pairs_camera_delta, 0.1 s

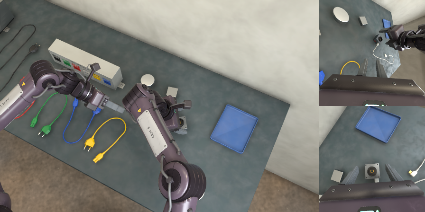R 80 51 1187, 48 27 84, 11 92 -37, 80. L -140 8 1142, 75 41 52, 45 26 -85, 24. Camera 1160, -3 -43 -90

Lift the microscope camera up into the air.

R: position x=-1 y=+9 z=+24 rotation rx=-3.3 ry=+2.0 rz=-0.9 | L: position x=-1 y=-1 z=+0
